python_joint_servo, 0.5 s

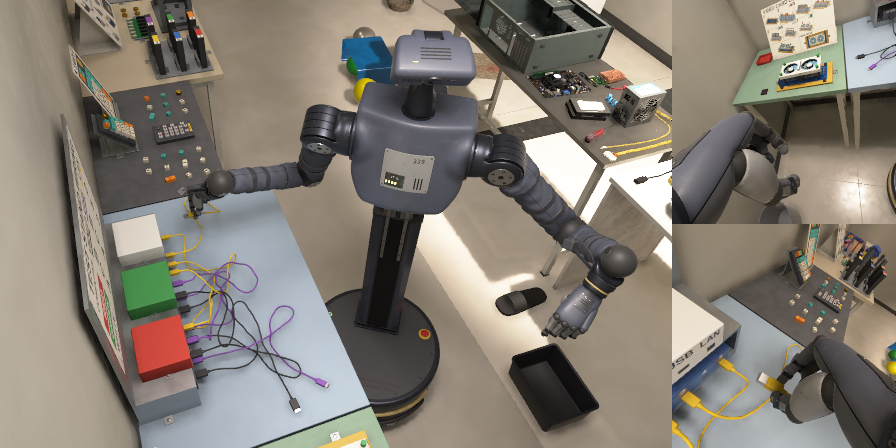R joints -28 9 58 124 -8 -100 89, 104 -608 143, 15 -17 -97, -73 -68 0, 2, tips 16 35 124, 16 58 125, 6 45 62, -10 43 56, -22 41 51. L joints -11 45 40 121 81 -97 -14, 366 399 292, -8 -18 -98, -90 43 0, 16, tips 15 -25 124, 15 -70 125, 6 -43 74, -10 -40 66, -21 -39 60. Torso joints 819. Base. Camera 1197 -1 1423, -67 -10 -74, -21 98 5
right.servo_j([-0.495, 0.156, 1.016, 2.163, -0.140, -1.753, 1.556])
right.gripper.move(0.002)
right.move_thumb(0.016, 0.035, 0.124)
right.move_index(0.016, 0.058, 0.125)
right.move_middle(0.006, 0.045, 0.062)
right.move_ring(-0.010, 0.043, 0.056)
right.move_little(-0.022, 0.041, 0.051)
left.servo_j([-0.184, 0.788, 0.699, 2.110, 1.414, -1.691, -0.236])
left.gripper.move(0.016)
left.move_thumb(0.015, -0.025, 0.124)
left.move_index(0.015, -0.070, 0.125)
left.move_middle(0.006, -0.043, 0.074)
left.move_ring(-0.010, -0.040, 0.066)
left.move_little(-0.021, -0.039, 0.060)
torso.move(0.819)
base.move(0.000, 0.000, 0.000)

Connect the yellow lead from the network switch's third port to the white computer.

right.servo_j([-0.454, 0.179, 1.003, 2.123, -0.181, -1.789, 1.586])
right.gripper.move(0.000)
right.move_thumb(0.017, 0.048, 0.119)
right.move_index(0.018, 0.044, 0.120)
right.move_little(-0.021, 0.041, 0.052)
left.servo_j([-0.183, 0.789, 0.698, 2.110, 1.414, -1.691, -0.236])
left.gripper.move(0.017)
left.move_index(0.015, -0.069, 0.125)
left.move_ring(-0.010, -0.040, 0.065)
